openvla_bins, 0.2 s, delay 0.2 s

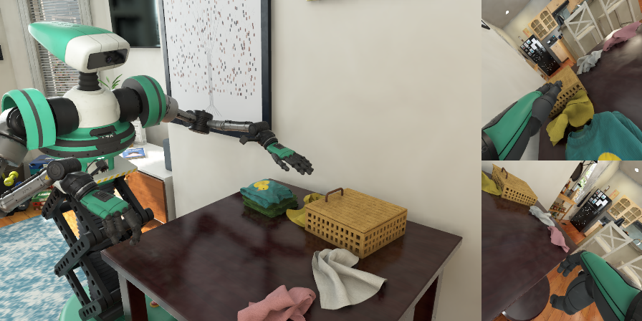R -285 192 922, 19 95 24, 91 -8 -39, 43, tips 15 18 125, 24 76 125, 6 76 126, -10 41 66, -22 39 60. L 163 66 1355, 21 97 11, -62 5 78, 30, tips 55 -104 74, 27 -144 96, 5 -154 102, -18 -145 97, -40 -122 85. Camera 1352, -3 -95 -32

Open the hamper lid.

128 128 128 128 128 128 116 128 128 128 128 128 128 128 128 128 128 128 128 128 128 128 129 128 127 128 128 128 81 128 128 128 128 128 128 128 128 128 128 128 128 128 128 128
